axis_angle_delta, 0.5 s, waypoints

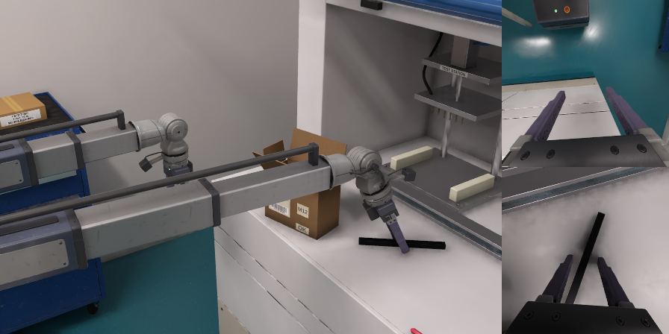R 1013 -291 15, 40 -17 -90, -40 -92 0, 48. L 656 166 -9, 0 0 -100, 0 100 0, 80. Camera 120 -1094 792, 46 77 -45, 85 -53 -2

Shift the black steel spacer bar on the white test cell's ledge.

right position: 0.0 0.1 0.0; rotation: 0.47 0.87 0.18 0.2; gripper: 0.3
left position: 0.0 0.1 0.0
